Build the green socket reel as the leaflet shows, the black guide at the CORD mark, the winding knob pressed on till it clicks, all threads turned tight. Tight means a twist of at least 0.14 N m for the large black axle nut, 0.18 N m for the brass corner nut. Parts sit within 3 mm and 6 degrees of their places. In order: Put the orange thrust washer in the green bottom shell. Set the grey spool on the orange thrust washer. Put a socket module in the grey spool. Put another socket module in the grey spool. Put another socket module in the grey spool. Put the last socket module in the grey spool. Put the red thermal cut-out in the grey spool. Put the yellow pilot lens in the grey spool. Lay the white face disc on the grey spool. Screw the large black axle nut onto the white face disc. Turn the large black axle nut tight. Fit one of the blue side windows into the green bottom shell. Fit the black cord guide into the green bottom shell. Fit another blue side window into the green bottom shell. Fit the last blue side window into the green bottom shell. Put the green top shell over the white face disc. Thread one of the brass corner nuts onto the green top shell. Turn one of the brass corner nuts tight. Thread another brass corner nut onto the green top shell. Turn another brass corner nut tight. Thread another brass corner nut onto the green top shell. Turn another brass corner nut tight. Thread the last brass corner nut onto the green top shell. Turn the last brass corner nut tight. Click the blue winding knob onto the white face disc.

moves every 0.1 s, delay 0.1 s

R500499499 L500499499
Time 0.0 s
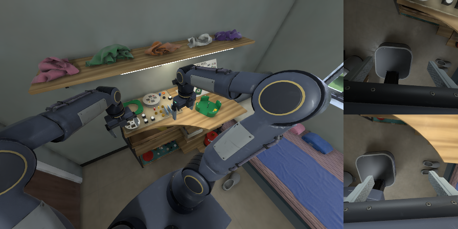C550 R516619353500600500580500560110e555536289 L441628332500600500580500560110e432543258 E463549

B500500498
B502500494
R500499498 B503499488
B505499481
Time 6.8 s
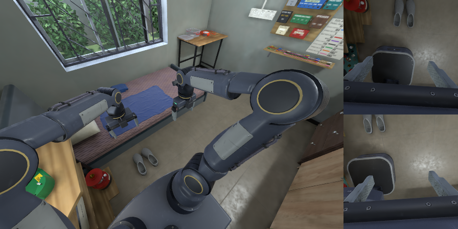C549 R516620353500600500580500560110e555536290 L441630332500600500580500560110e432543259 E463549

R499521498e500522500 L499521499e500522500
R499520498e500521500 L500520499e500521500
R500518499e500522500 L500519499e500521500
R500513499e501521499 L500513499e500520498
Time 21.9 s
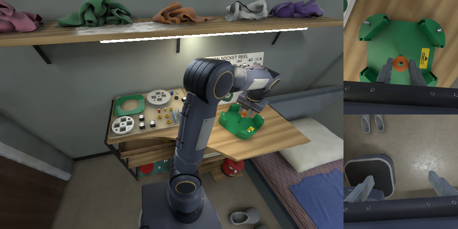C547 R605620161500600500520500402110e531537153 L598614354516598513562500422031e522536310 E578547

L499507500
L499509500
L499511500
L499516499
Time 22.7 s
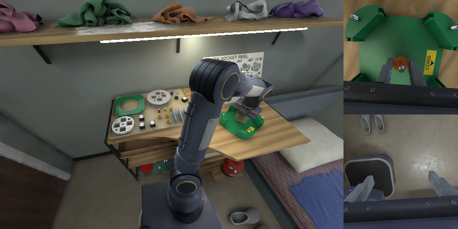C547 R605620161500600500520500402110e531537153 L598627354516598513562500422031e526537311 E578547

L499510500
L499504500
hold
hold
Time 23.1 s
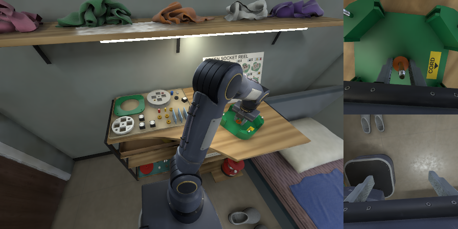C547 R605620161500600500520500402110e531537153 L598630354516598513562500422031e527537311 E578547

L499499499500500500511
hold
hold
hold
hold
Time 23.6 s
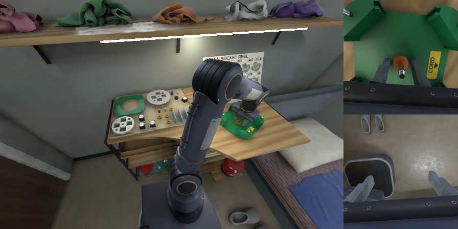C547 R605620161500600500520500402110e531537153 L598630354516598513562500422042e527537311 E578547

hold
L499494500
L499487500500500500512
L499472500
L496460501
L483458507500502500500
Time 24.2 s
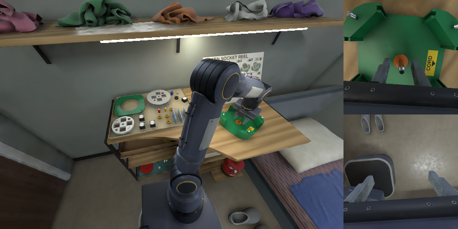C547 R605620161500600500520500402110e531537153 L597622354516598513562500422052e523536311 E578547

L468467513500504501500
L456482519499505502500
L450494521499505503500
L448500521499505503500
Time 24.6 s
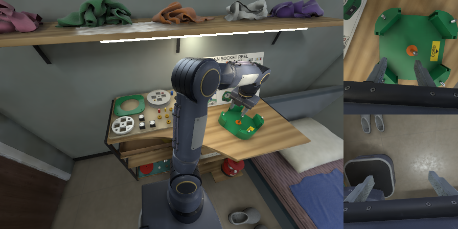C547 R605620161500600500520500402110e531537153 L584610360515598511558500418054e510536311 E578547

L446500522499505503500
L447500522499505503500
L448500521499505503500
L447499522499506502500
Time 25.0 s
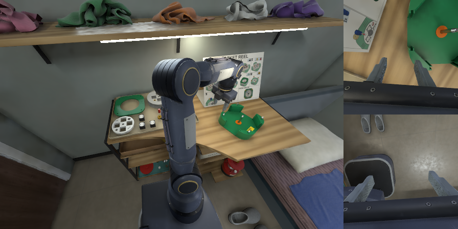C547 R605620161500600500520500402110e531537153 L562611369512599509551501414054e500536310 E578547

L448499522499506502500
L447499522499506503500e491501498
L449500521499505503500e496501500
L448500521499505503500
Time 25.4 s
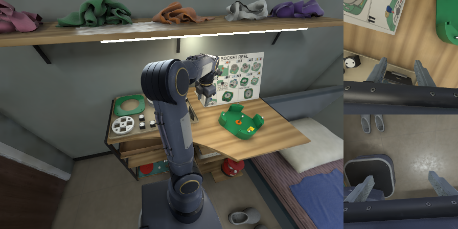C547 R605620161500600500520500402110e531537153 L543611377510599506545501411054e496537309 E578547

L448500522499505503500
L447500522499506503500
L447500522499506503500
L448499521499505503500
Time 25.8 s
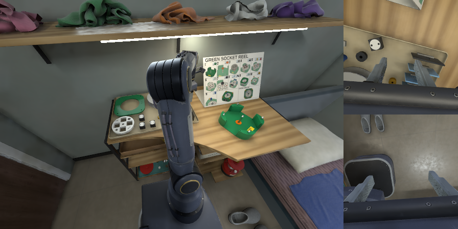C547 R605619161500600500520500402110e531537153 L519611387507600503537501407054e505536310 E578547

L448499522499506503500
L448500522499506503500
L448501522499506502500
L446500522500506502500
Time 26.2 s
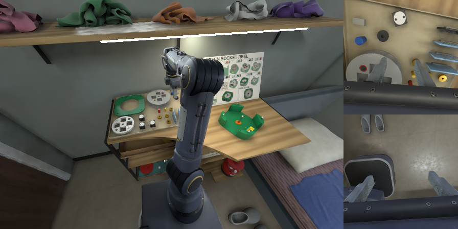C547 R605620161500600500520500402110e531537152 L498611396503600501529500404054e522543325 E578547

L449501521500505502500
L462508515500503502500
L476515509500502502500
L489511503
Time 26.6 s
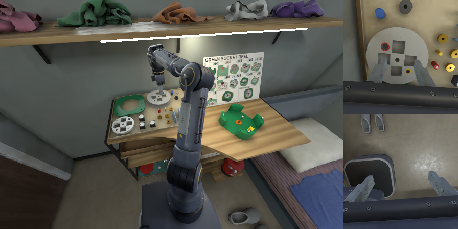C547 R605619161500600500520500402110e531537152 L480613404501600500523499403054e520553338 E578547

hold
hold
hold
hold
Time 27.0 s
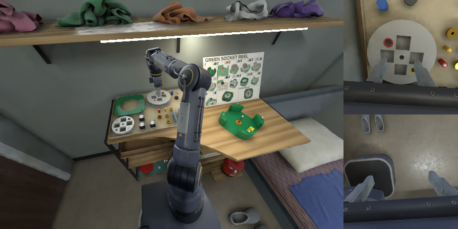C547 R605619161500600500520500402110e531537152 L478615404500600500522500402054e520553339 E578547

hold
L501499499
hold
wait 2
L500510499
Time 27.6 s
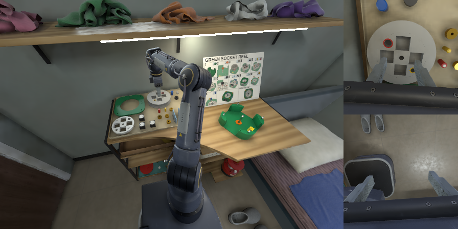C547 R605619161500600500520500402110e531537152 L478615404500600500522500403054e520553338 E578547

L500520498
L500523498
L500518499
L500511499
